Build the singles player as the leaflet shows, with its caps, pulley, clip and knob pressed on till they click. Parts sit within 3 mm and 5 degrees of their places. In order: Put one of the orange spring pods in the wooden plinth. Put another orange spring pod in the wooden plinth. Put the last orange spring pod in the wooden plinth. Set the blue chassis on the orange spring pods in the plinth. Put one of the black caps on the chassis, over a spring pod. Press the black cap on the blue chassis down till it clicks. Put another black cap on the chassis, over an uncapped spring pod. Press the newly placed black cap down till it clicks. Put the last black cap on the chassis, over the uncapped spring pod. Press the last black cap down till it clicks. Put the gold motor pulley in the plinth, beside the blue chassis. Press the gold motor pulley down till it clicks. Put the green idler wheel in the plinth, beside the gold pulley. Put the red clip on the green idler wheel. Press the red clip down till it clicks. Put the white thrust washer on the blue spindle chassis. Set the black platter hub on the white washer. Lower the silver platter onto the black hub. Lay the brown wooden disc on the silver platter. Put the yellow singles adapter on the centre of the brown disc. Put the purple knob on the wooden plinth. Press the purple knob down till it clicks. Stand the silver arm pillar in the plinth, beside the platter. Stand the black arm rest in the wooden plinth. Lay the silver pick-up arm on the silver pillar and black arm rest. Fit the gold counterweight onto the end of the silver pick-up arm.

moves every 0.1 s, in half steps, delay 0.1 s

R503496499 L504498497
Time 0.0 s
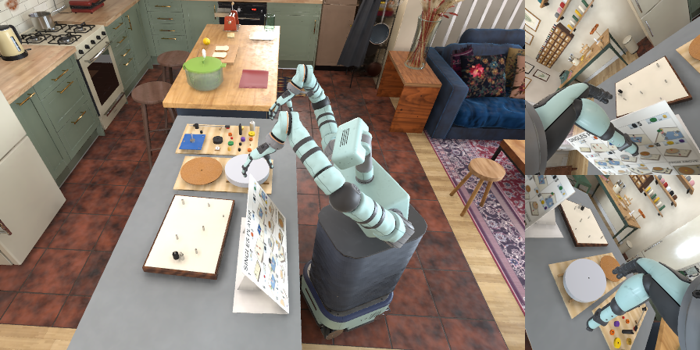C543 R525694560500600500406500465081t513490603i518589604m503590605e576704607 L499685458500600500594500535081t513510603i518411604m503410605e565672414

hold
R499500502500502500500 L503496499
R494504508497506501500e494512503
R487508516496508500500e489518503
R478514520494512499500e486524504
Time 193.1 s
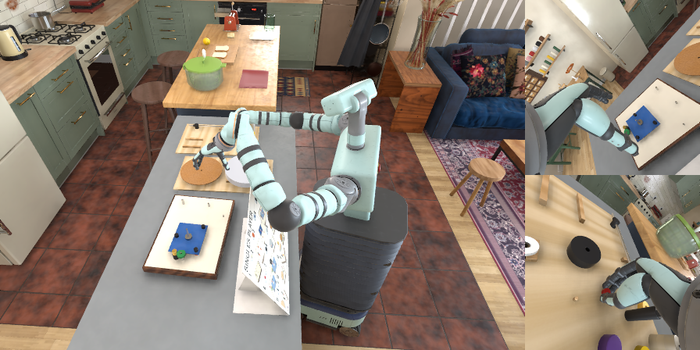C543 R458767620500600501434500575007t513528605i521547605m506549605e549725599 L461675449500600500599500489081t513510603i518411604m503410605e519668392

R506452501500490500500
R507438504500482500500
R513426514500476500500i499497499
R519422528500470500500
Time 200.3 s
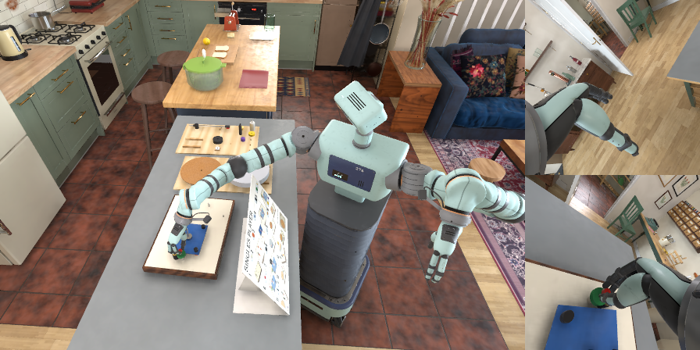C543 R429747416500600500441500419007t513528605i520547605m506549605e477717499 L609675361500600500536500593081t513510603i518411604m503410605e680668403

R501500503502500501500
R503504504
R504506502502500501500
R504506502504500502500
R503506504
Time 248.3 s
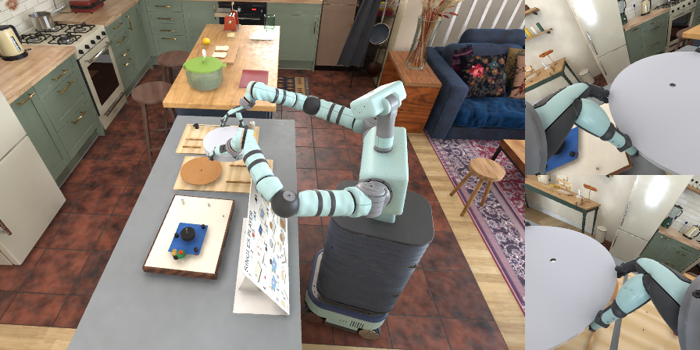C543 R467709550496591459402503517081t509490603i520592603m506590605e560694581 L462708498503591542600498498081t512512603i521409603m505411605e521686416

Rt519509502i508489503 B508566512
Lt524476502 B508567512
Rt519509501 B508567512
Rt518508501 Lt524476502 B508565512
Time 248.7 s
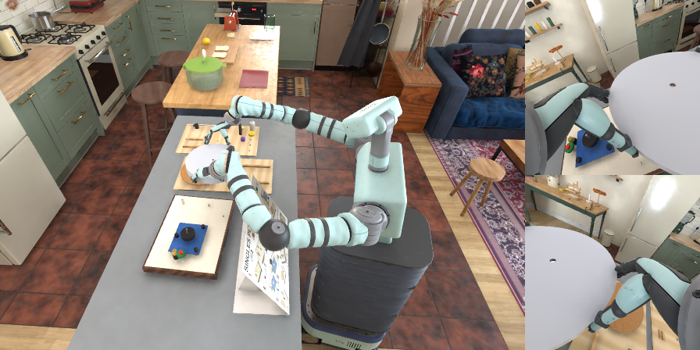C543 R453709517497591459401503514081t509489603i520592603m506590605e545694552 L450708465502591542600498502081t512511603i521409603m505411605e513686385

Lt524476502 B508562511
Lt524475502i503518504 B507558510
Rt517507501i508489502 B506553510
Rt517506501i508489502 B505545509
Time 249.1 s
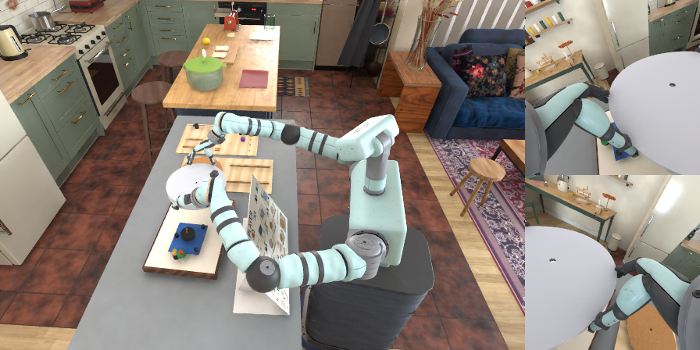C543 R441709485498591459401503511081t510489602i520591603m506590605e532694523 L440709433500591542600497505081t512511603i520409603m505411605e505686355

Rt516505500i508489502 B505538507
Rt513505501i508490502 Lt524475502 B504530505
Rt512505501i508490502 B503520503
Ri508490502 Lt523476503 B501511502
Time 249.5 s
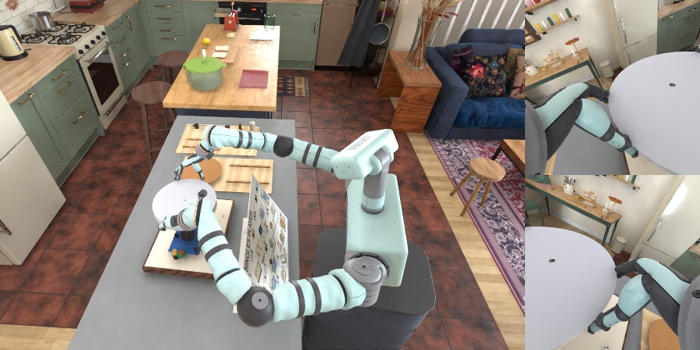C543 R434709464499591459400503509081t510488602i520591604m506590605e525695505 L435708412500591542600497507081t512511603i520409603m505411605e501686336

Rt509506501i508491502
Rt508506501i508491502 Lt523476503
Lt523476503i504517504
Ri509491502
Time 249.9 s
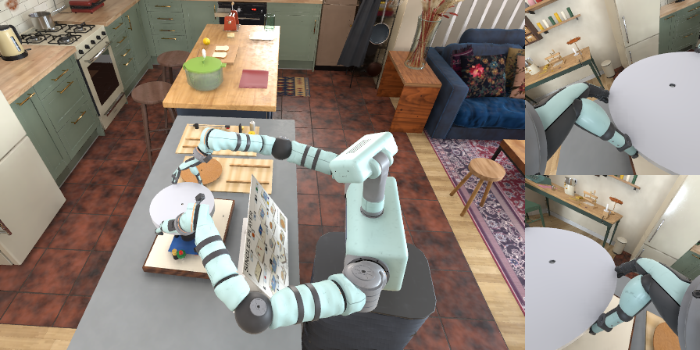C543 R434709461499591458400503509081t507488601i519591604m506590605e523695502 L434708410499591542600497508081t512512603i520410604m505411605e501686333

Ri509491502 Lt522476503
Ri510491502
Lt522475503
Ri510490502
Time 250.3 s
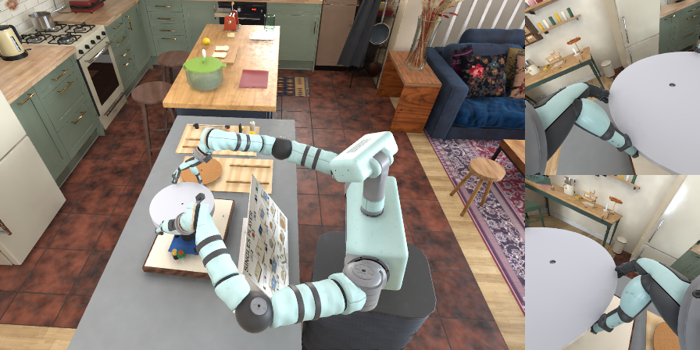C543 R433709461499591458400503509081t507490601i519592603m506590605e523694502 L434708409499591542600497508081t512512603i520409603m505411605e501686333

Ri510490502 Li505517504
Ri510490502
R509496480i510490502 L506496514t522475503
R507510479i510490502e489524487 L503510515t522474503e489526517
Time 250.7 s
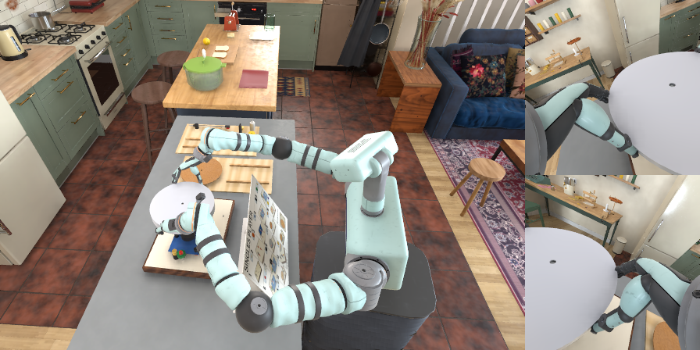C543 R434709461499591458400503509081t507490601i519592603m506590605e523694502 L434708410499591542600497508081t512512603i520409603m505411605e501686333

R506528480500494500500i510489502e482550488 L503528515501500498500e480550516
R503546481498494499500i510489502e479566493 L502546517e477564513
R503548481e480566499 L500548516e479562509
R506536480i511489502e483556502 L505536516i504518504e480552507
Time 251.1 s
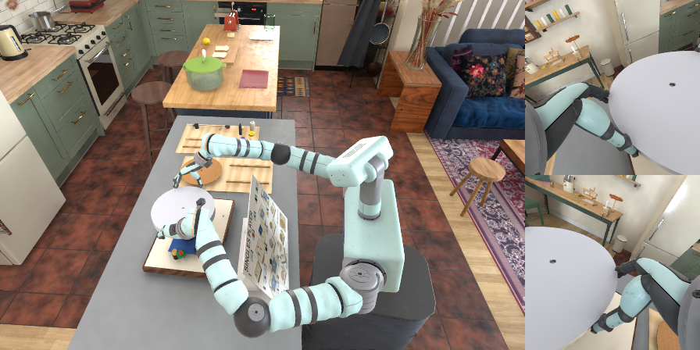C543 R433716461499591458401504509081t506490601i519592603m506590605e521704503 L434716410500591541600496508081t512511603i520409603m505411605e498695333

R511526479e481552501 L510526515e479550509
R516522479e481552501 L513522514t521474502e479550509
R513512480i511489502e481544501 L510512515e481542510
R513496480i511488502e483526498 L510496515504500502500e484526512
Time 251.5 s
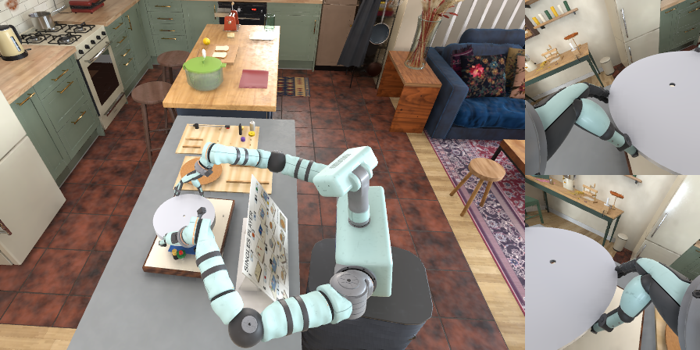C543 R433726461499591458401504510081t506490601i520592603m506590605e519717506 L434725410500591541600497508081t512511603i520409603m505411605e495706332

R511486479499492502500 Lt522474502
hold
R513488480
L508494515t523475502
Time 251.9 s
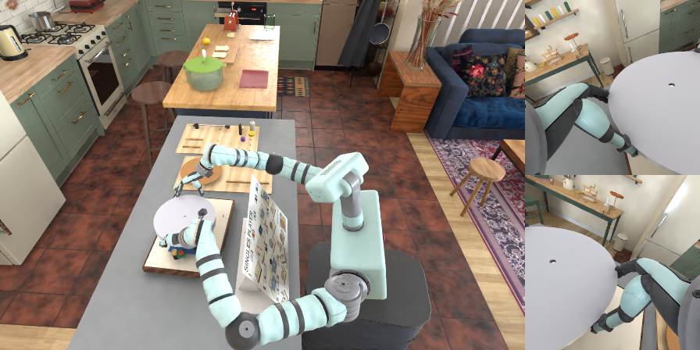C543 R433726461499591459400503509081t507490601i520592603m506590605e517719507 L434726410499591542600497508081t512511603i520409603m505411605e494709331

Lt523476502
Lt523477502i505518504
Lt523478502
Ri511487502e498496492
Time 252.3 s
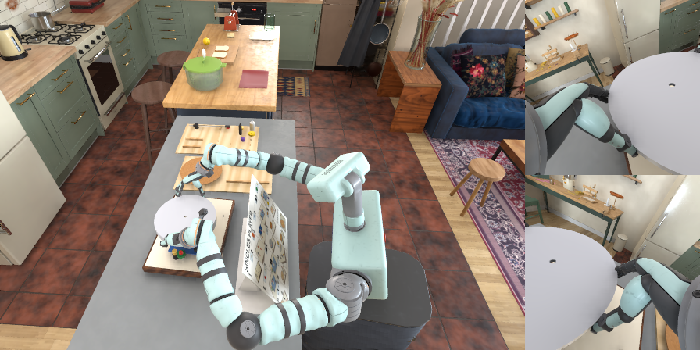C543 R434726461499591459400503509081t507490601i520592603m506590605e517719507 L434726410499591542600497508081t512511603i520409603m505411605e494709331

Re500480500 Lt523479502
Re504470505 Lt523479502
R509492480e505468503 Lt523480502
Re502474496 Lt523480502
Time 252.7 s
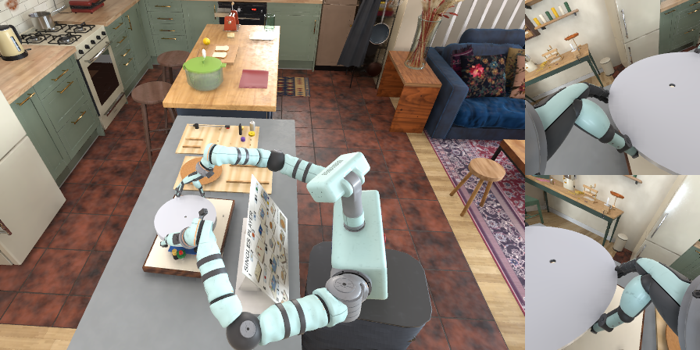C543 R434726461499591459400503509081t507490601i520592603m506590605e518715509 L434726410499591542600497508081t512512603i520409603m505411605e494709331

Lt523481502
Lt523482502
Lt523482502
Lt523483502i505517504
